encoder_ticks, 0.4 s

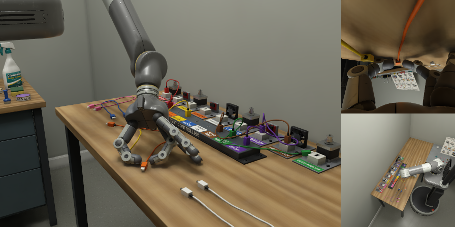R joints -42 81 -34 119 -141 -33 -133, 304 -128 10, -42 -54 -73, 69 -71 12, 19, tips 0 -22 158, 30 125 157, 0 20 161, -30 124 157. Torso joints 967. Base. Camera -84 -749 378, 57 76 -31, 80 -60 -1
1568,2968,1660,3399,446,1669,537,19,0,-22,158,30,125,157,0,20,161,-30,124,157,967,0,0,2048

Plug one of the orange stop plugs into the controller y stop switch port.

1568,2971,1660,3396,446,1669,539,9,0,-18,157,30,124,157,0,14,160,-30,124,157,967,0,0,2048
